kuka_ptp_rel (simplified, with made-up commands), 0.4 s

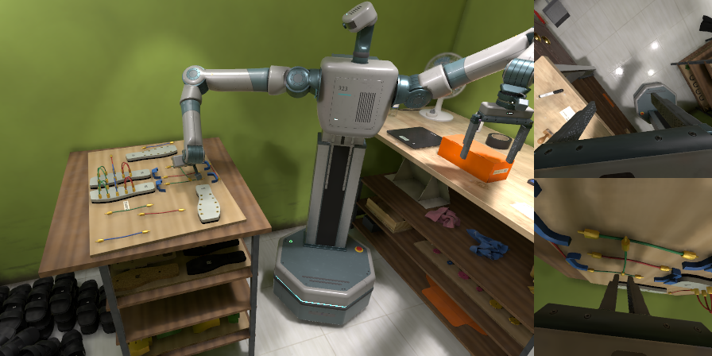R joints 32 90 -74 105 64 -103 -12, 170 -734 58, -67 -47 -57, 57 -82 0, 19. L joints -21 128 27 117 122 -76 39, 472 381 370, 0 0 -100, 0 -100 0, 128. Torso joints 735. Base. Camera 1527 -204 833, -86 -9 -51, -12 99 4

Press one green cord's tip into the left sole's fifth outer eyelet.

R: PTP_REL {A1 -2.43, A2 0.49, A3 -2.08, A4 -1.97, A5 -0.94, A6 5.02, A7 -0.22}
L: PTP_REL {A1 -0.08, A2 0.01, A3 0.00, A4 -0.07, A5 0.00, A6 0.02, A7 -0.05}
